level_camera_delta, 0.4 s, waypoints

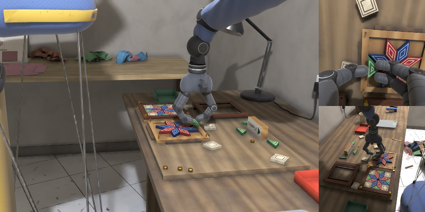R 133 441 1215, 0 100 0, -98 0 -19, 12, tips 0 -18 158, 15 17 160, -15 16 160. Camera 497, 1 30 95, 100 -3 0

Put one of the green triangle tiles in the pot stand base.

R500514499499501496488t500505498i500496499m500496498
